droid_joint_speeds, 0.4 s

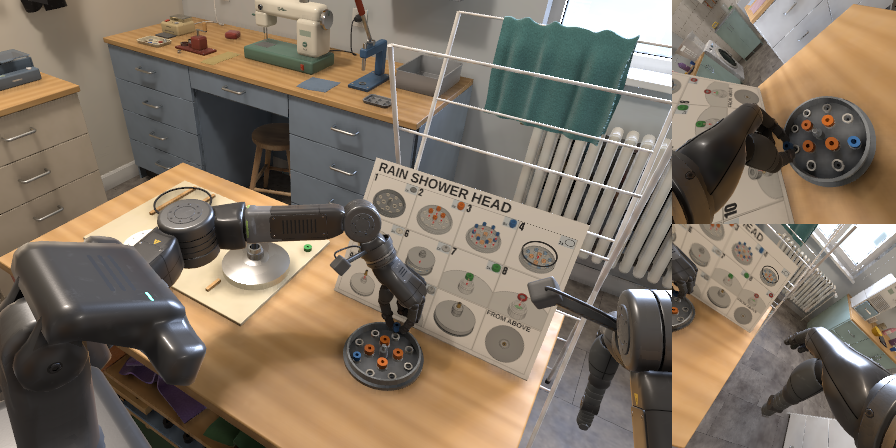R joints 109 49 -58 88 -100 97 -158, 557 -277 255, 0 0 -100, 97 24 0, 96, tips 15 -12 123, 21 106 124, 4 106 125, -13 107 122, -28 104 102. L joints 103 26 -90 67 115 -63 -39, 613 59 43, 0 0 -100, -26 97 0, 4, tips 15 -33 124, 16 -59 126, 6 -44 70, -10 -40 62, -21 -39 56. Torso joints 190. Base. Camera 61 -323 748, 57 58 -58, 73 -68 3

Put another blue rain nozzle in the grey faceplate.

[0.00, 0.00, 0.00, 0.00, 0.00, 0.00, 0.00, 0.00, 0.000, 0.000, 0.000, 0.000, 0.000, 0.000, 0.000, 0.000, 0.000, 0.000, 0.000, 0.000, 0.000, 0.000, 0.000, -0.03, 0.01, 0.00, 0.02, -0.02, 0.04, 0.01, 1.00, 0.000, 0.000, 0.000, 0.000, 0.000, 0.000, 0.000, 0.000, 0.000, 0.000, 0.000, 0.000, 0.000, 0.000, 0.000, 0.000, 0.000, 0.000, 0.000]
